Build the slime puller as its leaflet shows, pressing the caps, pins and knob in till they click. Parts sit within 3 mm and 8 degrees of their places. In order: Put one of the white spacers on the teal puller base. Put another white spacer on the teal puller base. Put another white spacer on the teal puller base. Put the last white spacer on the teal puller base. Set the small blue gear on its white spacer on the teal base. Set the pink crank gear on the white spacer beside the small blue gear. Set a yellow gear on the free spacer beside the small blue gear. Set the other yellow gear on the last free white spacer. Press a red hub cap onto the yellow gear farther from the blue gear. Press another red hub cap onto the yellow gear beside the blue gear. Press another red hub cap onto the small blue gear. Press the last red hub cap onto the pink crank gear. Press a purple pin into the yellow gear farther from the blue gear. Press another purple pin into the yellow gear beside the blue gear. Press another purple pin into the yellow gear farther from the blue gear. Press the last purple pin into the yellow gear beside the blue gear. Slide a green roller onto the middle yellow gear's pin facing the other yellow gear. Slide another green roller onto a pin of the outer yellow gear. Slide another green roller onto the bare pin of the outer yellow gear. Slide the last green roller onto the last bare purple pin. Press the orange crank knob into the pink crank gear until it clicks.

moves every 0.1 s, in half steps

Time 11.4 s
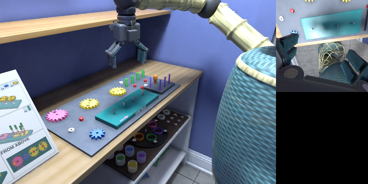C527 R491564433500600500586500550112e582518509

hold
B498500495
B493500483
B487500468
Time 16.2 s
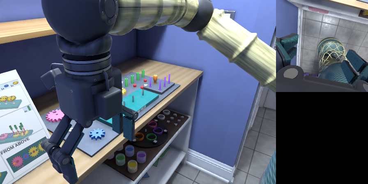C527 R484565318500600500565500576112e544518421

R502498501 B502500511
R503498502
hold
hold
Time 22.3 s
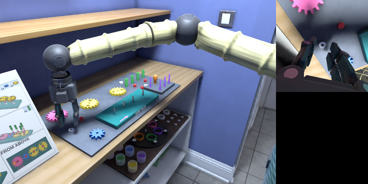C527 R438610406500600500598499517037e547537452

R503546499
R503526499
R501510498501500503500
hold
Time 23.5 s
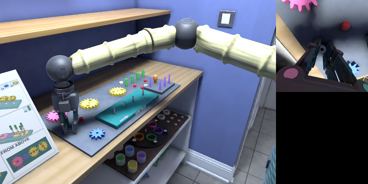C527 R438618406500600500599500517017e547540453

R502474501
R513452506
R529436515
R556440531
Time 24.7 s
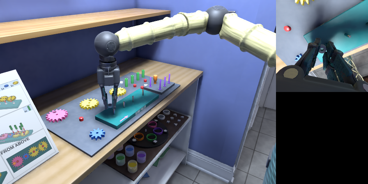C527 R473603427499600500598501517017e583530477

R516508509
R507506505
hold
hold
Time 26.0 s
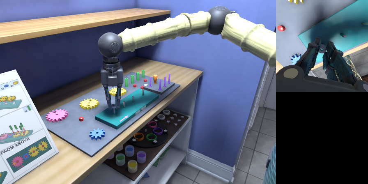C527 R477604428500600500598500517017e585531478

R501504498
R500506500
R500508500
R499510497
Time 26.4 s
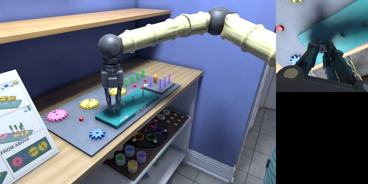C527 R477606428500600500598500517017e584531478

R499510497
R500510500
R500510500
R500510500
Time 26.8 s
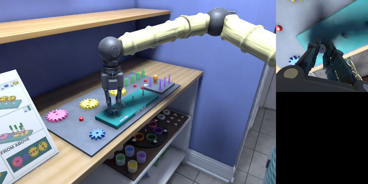C527 R477608428500600500598500517017e584532478

R500510500
R500510500
R500510500
R500510500
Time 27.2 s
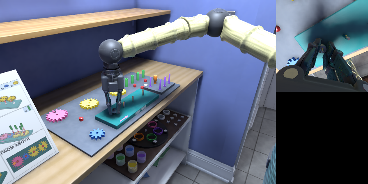C527 R477610428500600500598500517017e584533478

R498510499
R498510499
R500510500
R500508500
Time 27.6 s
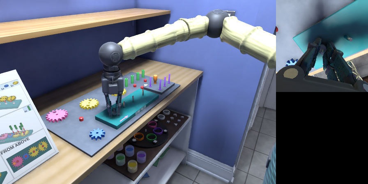C527 R477612428500600500598500517017e584534478

R500506500
R498504499
hold
hold
R498500499500500500520
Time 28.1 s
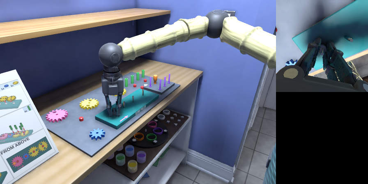C527 R477613428500600500598500517017e583535478

hold
R500498500
R501496498
R501484498
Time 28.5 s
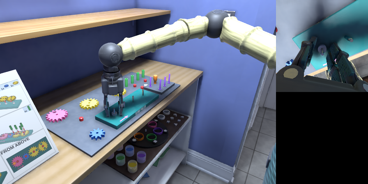C527 R477613428500600500598500517037e583534478

R499476504
R492482536e510506507
R488498570e515514510
R484508594e515516510
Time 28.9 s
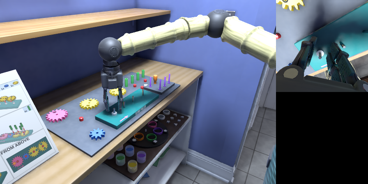C527 R475610436500600500598500517037e585535479

R481506601
R482506604
R482506607
R482506607
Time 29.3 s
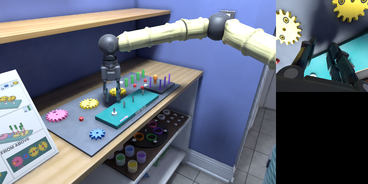C527 R472611455501600500598499517037e588538481

R485504606502500501500
R489504604
R491502605
R494502605
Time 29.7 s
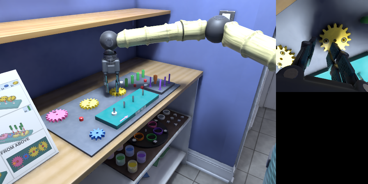C527 R469613482501600499598499517037e587541481

R498500605
R505496605
R511496604
R518502590
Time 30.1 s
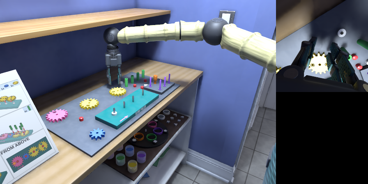C527 R470613506501600499598499517037e586543481

R525508573502500501500
R530514545
R530516520
R518510505
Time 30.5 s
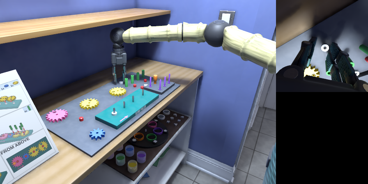C527 R476616517500600499598500517037e590545483

hold
hold
hold
hold
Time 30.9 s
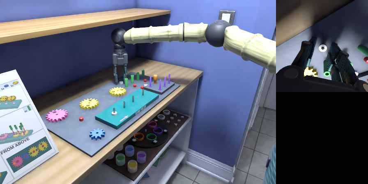C527 R476616517500600500598500517037e591545483

R502506497
R502512497
R503514499
R501510498
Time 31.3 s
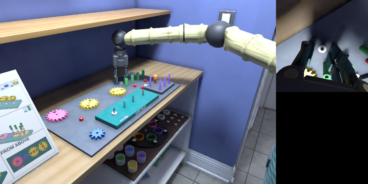C527 R477618517500600500598500517037e591546484

hold
hold
R500498500
hold
R500500500501500498463
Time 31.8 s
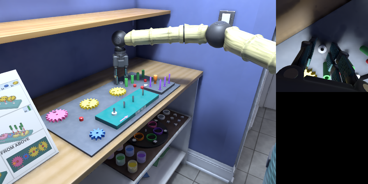C527 R477619517501600500598499517037e591546484

hold
hold
hold
R498496499
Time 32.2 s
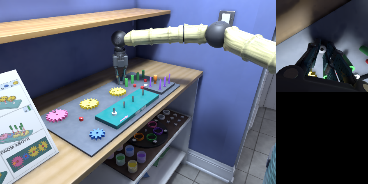C527 R477619517501600500598499517017e591546483

R498486499
R497476493
R483468471
R471468446
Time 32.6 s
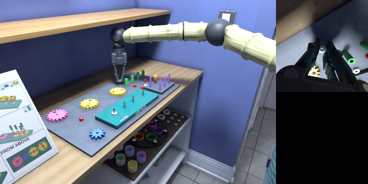C527 R474613513501600500598499517017e590544483

R479480420
R501492406e524492507
R524492405
R536490406
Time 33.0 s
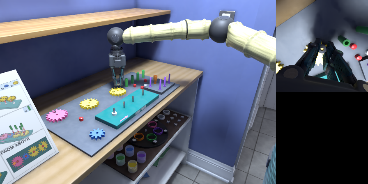C527 R476611493500600502598499517017e593541484

R540486406
R542482407
R545478410
R547478411
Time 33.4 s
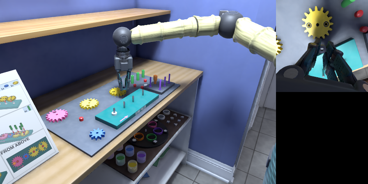C527 R485607473500600502598500517017e602536486

R543480416
R540486423e525494505
R534494436
R527498453
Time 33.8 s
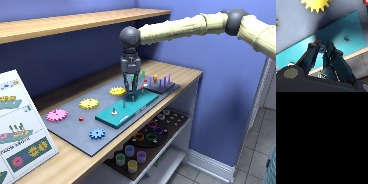C527 R493604459500600501598500517017e608534487

R517500468
R511502481
hold
hold
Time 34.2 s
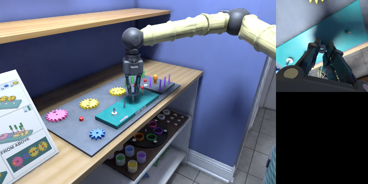C527 R496604454500600501598499517017e610533487

hold
hold
R499500497
R499502497
R501506498
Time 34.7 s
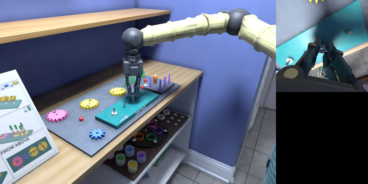C527 R496605454500600501598499517017e610533487

R500508500
R500508500
R498508499
R498510499
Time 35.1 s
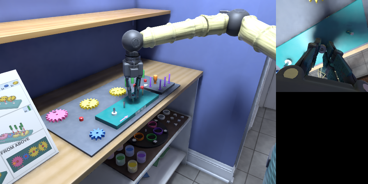C527 R496607454500600501598499517017e609534487

R500510500
R501508498
R501508498
R498508499
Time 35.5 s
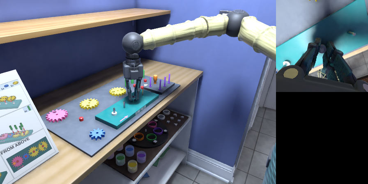C527 R496609454500600501598499517017e609535488

R498510499
R500510500
R500510500
R498510499
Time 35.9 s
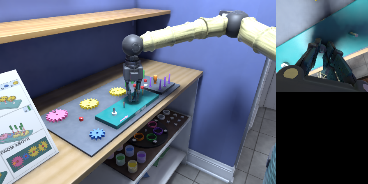C527 R496611454500600501598499517017e609536488

R498510499
R500508500
R500508500
R499506497
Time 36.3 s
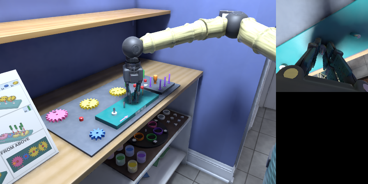C527 R496613454500600501598500517017e609537488

R499504497
hold
hold
R500500500500500500520
hold
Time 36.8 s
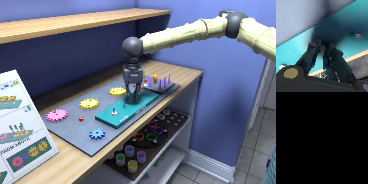C527 R496613454500600501598500517021e609537488

hold
R501496498
R501484498
R502468501
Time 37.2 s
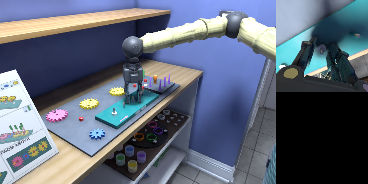C527 R496612454500600501598500517037e609536488

R508450517500496500500
R514440539500494500500
R526446569500492500500e546492507
R534460589500488500500e549504510
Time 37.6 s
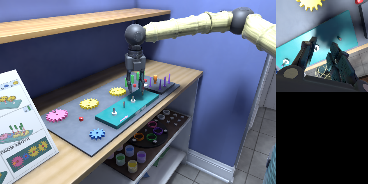C527 R499601463500600501598500521037e616533488

R539476599500488500500
R539484599500486500500
R539490599501484498500
R537494601501486498500
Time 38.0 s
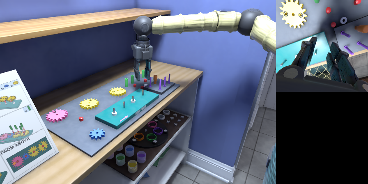C527 R506597482500600500595500531037e627534490

R536500603502486501500
R537502601502484501500
R540506600503484499500e531518504
R539510599503486499500
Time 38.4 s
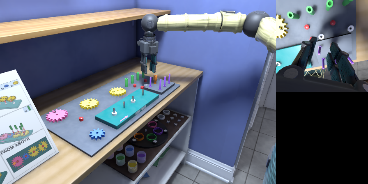C527 R515597505500600500591500542037e634537491

R537520598500486500500
R535528594500486500500
R529542578503490499500
R521550561503492499500
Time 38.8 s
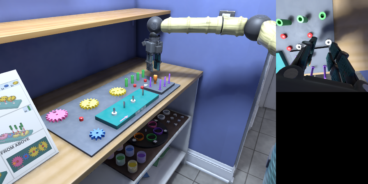C527 R523602527501600499586500551037e637541492

R512548535
R507538515502498501500
R502520504
hold
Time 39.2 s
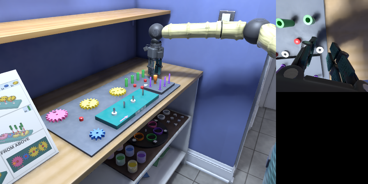C527 R526612534500600500584500554037e638544493

hold
hold
R499502502501522498497
R499506504501540498500
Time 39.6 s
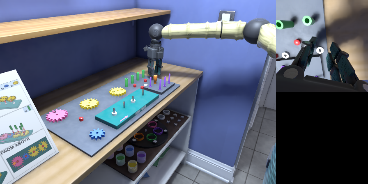C527 R526613534501600501588499548037e637544493

R499516504500528500500
R500524500
R501524498
R498520499500500500500
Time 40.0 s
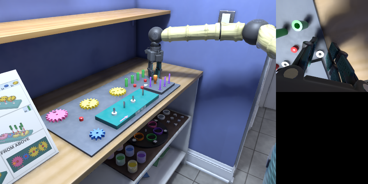C527 R526617535501600500593499537034e637545493

R498510499
hold
hold
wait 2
R501500498500500500466
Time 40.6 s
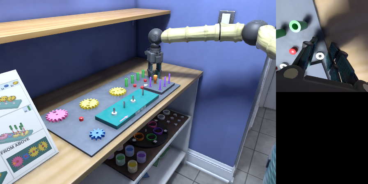C527 R526619535501600500593499537034e637546493

hold
hold
R498498499
R498492499
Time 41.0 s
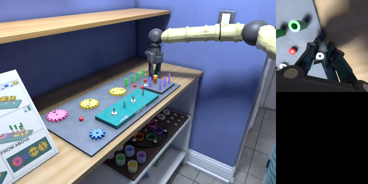C527 R526619535501600500593499537021e637546493

R498480499e500498500
R497460493500506500500e503494499
R495438482500518500500
R491428460500530500500
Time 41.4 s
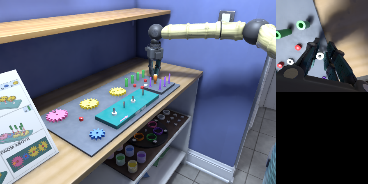C527 R525613534501600500594499533021e637544493

R485434434500540500500
R480450413498548499500
R476468404498554499500
R474482400498556499500
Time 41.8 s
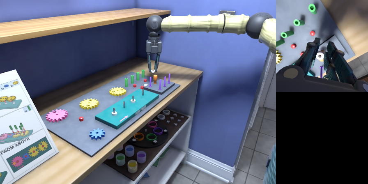C527 R521599516501600501600500495021e638537492

R474492397498558499500
R475498395498560499500e484494499
R474504397498558499500
R474508400497552501500
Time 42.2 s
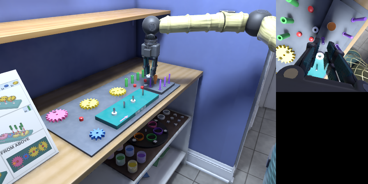C527 R516598494501600501588499453021e635535491

R475512405497544501500
R479516420500534500500
R485520441500524500500
R489520463499516502500
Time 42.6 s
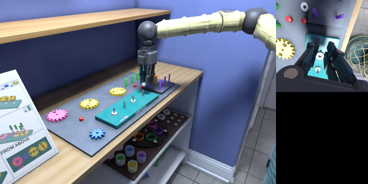C527 R512601478501600501574500432021e629533490

R496518481497510501500
R498512492
R499506497500500500500
hold
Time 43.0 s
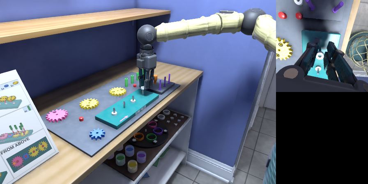C527 R511605474501600500569499428021e628533490

hold
hold
R498500499
R497504498
R498508499
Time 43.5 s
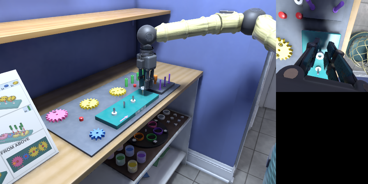C527 R511605474501600500569499428021e628534490

R500508500
R500508500
R498510499
R499510497
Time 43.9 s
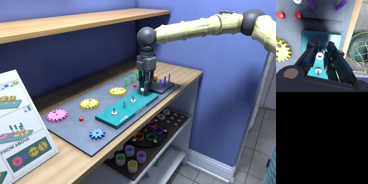C527 R511607474501600500569499428021e628534491

R501508498
R500508500
R498510499
R498510499
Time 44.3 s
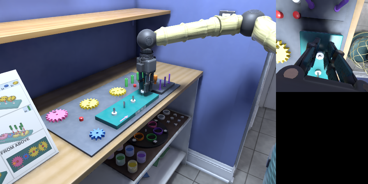C527 R511609474501600500569499428021e628535491

R500508500
R500508500
R498508499
R498510499
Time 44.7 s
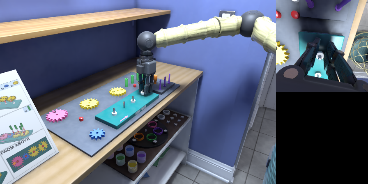C527 R511612474501600500569499428021e627536491

R498510499e499510502
R500508500e503510502
R500506500
hold
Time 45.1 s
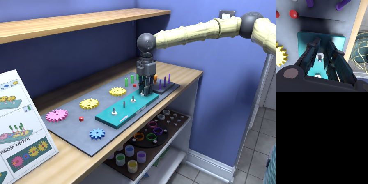C527 R511613474501600500569499428021e628537491

hold
hold
R498500499500500500514
hold
hold
